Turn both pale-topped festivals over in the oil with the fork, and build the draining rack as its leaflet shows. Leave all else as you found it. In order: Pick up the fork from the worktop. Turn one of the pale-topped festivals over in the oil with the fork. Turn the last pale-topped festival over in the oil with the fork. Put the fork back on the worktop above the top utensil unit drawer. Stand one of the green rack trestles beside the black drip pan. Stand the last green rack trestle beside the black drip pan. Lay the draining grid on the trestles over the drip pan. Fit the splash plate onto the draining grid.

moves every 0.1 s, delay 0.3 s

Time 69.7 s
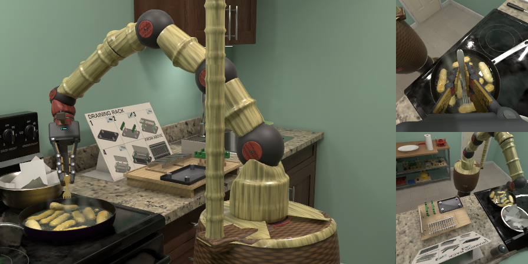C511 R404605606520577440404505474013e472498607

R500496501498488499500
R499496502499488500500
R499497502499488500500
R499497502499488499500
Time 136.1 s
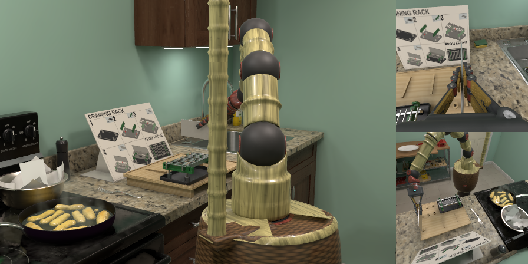C511 R504596772438555555566500575003e545497647

R490499472499519500500
R490499472499520500500
R489499471500520500500
R488498471500520500500
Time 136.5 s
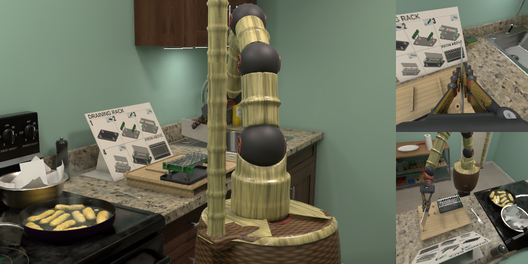C511 R499596761456555570585500553003e538490632

R488498470500519500500
R488498469499520500500e501582429
R487500464500523500500
R490498461502530500500
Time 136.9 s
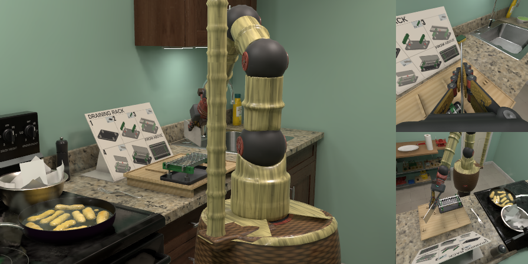C511 R496596752475555580595499530003e533498613

R491490463506533500500
R490486464507533500500
R488488467505528500500
R488497470501522500500
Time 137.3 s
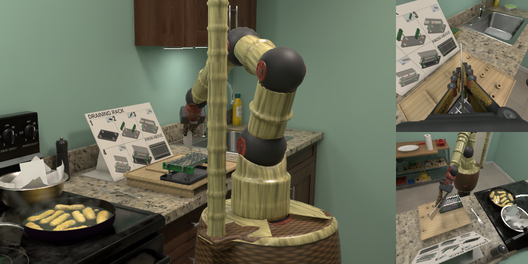C511 R491599740496560580600500506003e532511598

R490501473499520500500
R491502473499520500500
R491502473499519500500
R491505475499517500500
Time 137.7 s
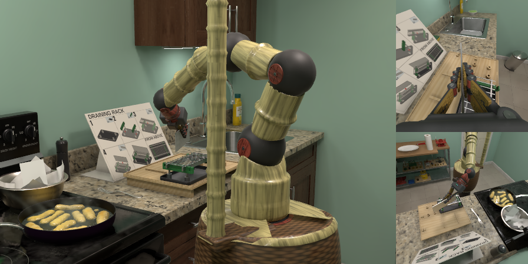C511 R486596727525555579595500470003e525513596

R494512482499512500500
R498518491499506500500
R501516497
R502507499
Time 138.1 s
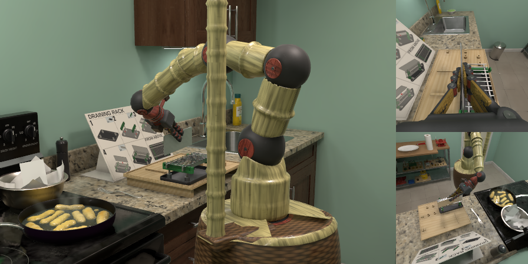C511 R482598717543556571585500448003e517515599

hold
R501498499500500500500
hold
hold
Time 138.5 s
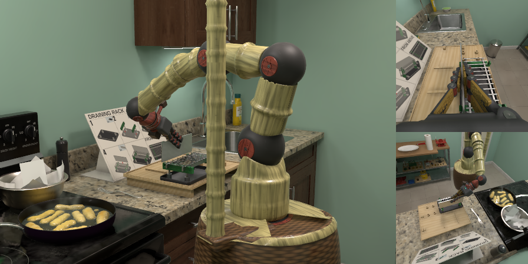C511 R482603716544556570585500447003e516516600

hold
hold
hold
R502498499
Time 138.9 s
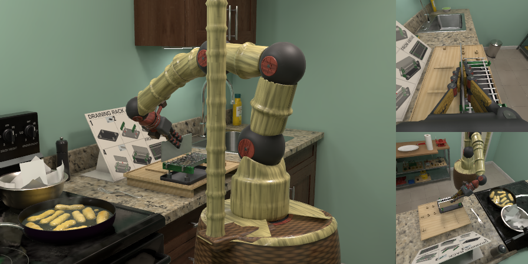C511 R481603717544556570585499447003e515516600

hold
hold
hold
R502498500
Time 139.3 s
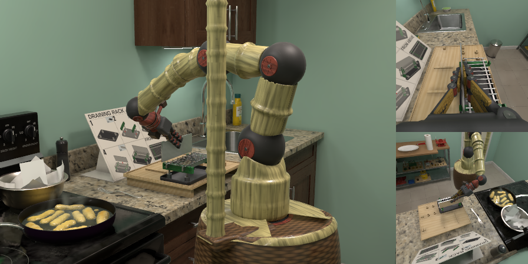C511 R481603716544556570585499447003e515516600

R503499500
R503499500
hold
hold
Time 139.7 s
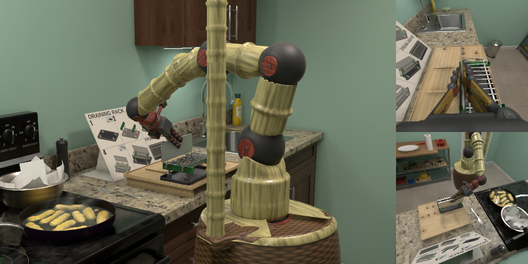C511 R482603717544556570585499447003e515516600

hold
R502499501
R502501503500501500500
R502503503
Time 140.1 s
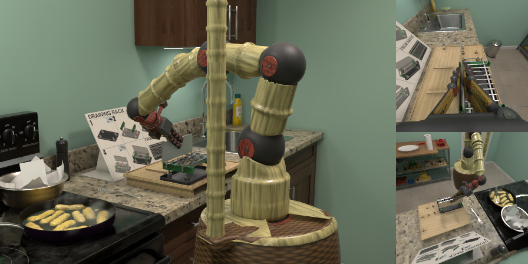C511 R482603717544556570585499447003e515516600

R502504501
R502504500
R502503499
R502504499
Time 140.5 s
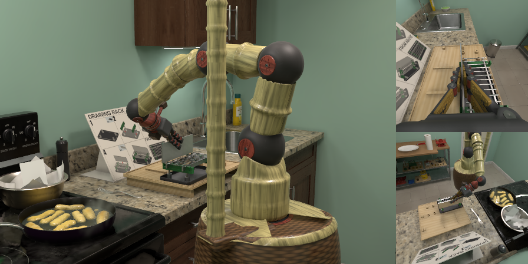C511 R482605718545556569584499446003e514517602

R502505499
R502504500
R502504500
R502504499
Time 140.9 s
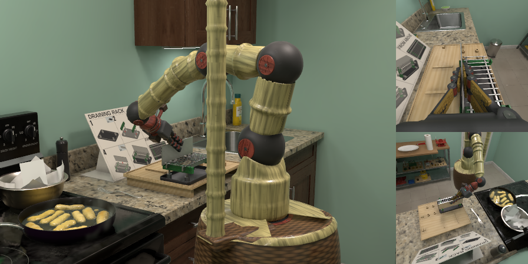C511 R482607718545556570584500446003e514518602

R502504499
R502506499
R502507499
R501499500500500500500
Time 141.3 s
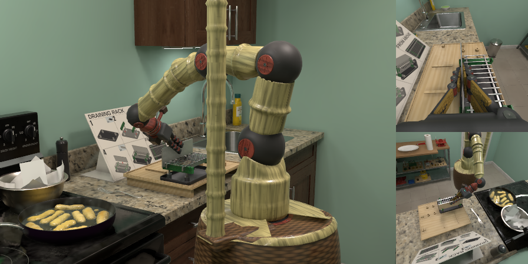C511 R482608718545556570584500446003e514519602

R502498499
hold
R502499499
hold
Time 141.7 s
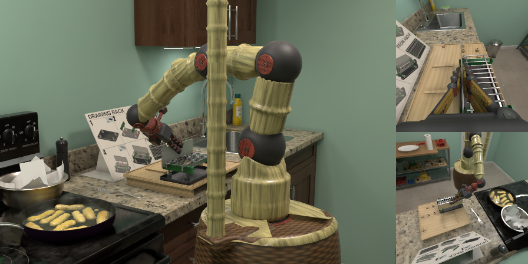C511 R482609718545555570584500446003e513519603

hold
R502499499499500500540
R502499499499500500540
R502499499499501500540
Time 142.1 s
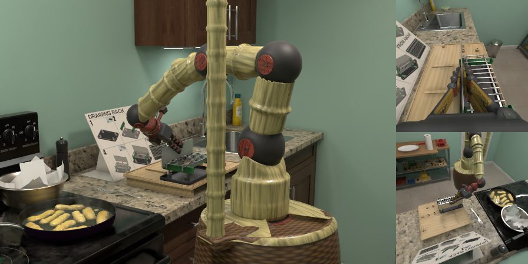C511 R482609718545555570584500446003e514519602

R502499499500500501540
R501498500500500501540
R502498500500500500540
R502498500500500500540
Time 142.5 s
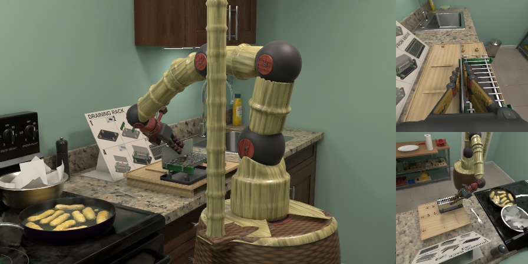C511 R482609718545556570584500446014e514519602

R501498499500500500539
hold
hold
R502499500
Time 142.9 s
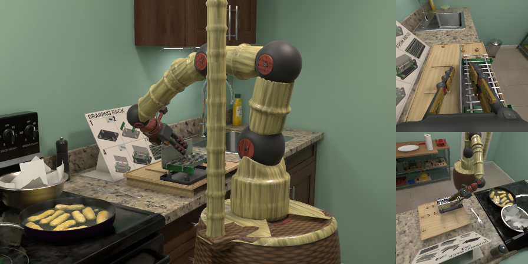C511 R482609718545556570584500446049e514519602

hold
hold
hold
hold
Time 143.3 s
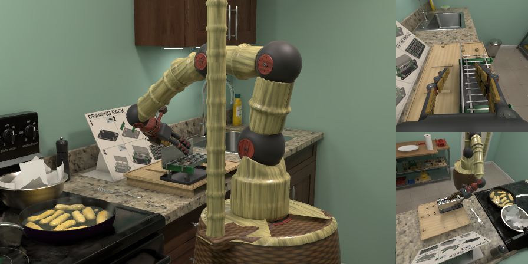C511 R482609718545556570584500446070e513519603

hold
R501494499
R500484497
R498473493
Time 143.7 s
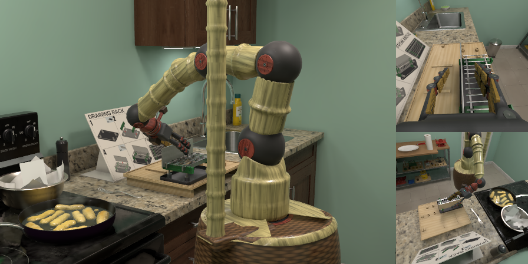C511 R482609718545556570584500446070e514519602

R495466488
R493463485
R491466484
R491472484
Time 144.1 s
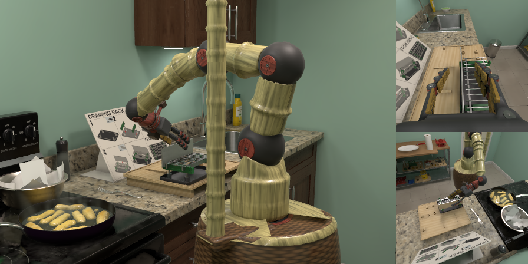C511 R481600715545556570584500446070e515514599

R492478486
R495485489
R498492494
hold
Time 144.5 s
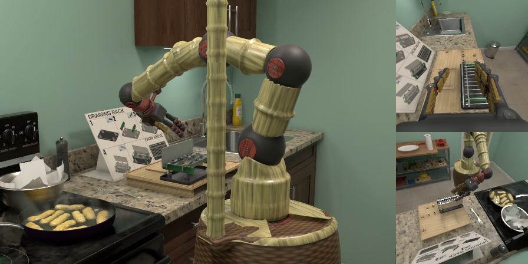C511 R476588709545556570584500446070e517509595

hold
R502498500
hold
hold
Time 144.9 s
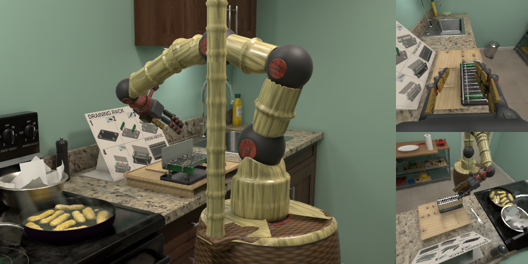C511 R475586707545556570584500446070e517509594

hold
hold
hold
hold
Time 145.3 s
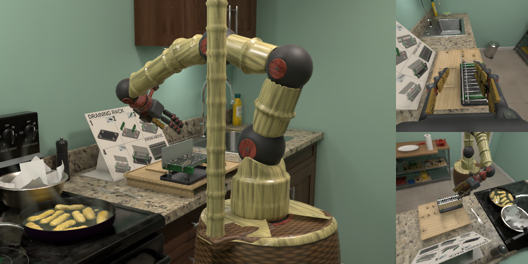C511 R475586707545556570584500446070e517508594

hold
hold
hold
hold
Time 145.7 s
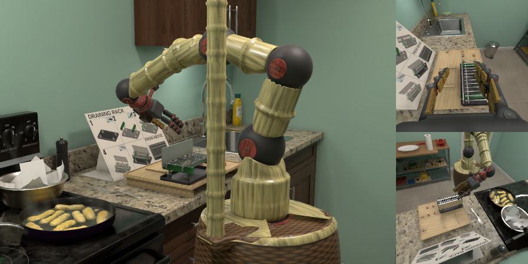C511 R475586707545556570584500446070e517509594

hold
hold
hold
hold
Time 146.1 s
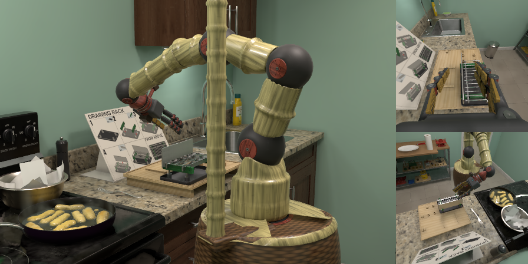C511 R475586707545556570584500446070e517509594

done
